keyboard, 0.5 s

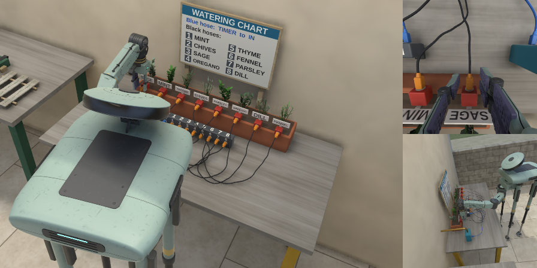R -224 1180 1615, 0 100 0, -91 0 41, 36. Base. Camera 1320, 4 67 74, 100 -6 0

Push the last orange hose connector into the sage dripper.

> a28 r50 s62 z4
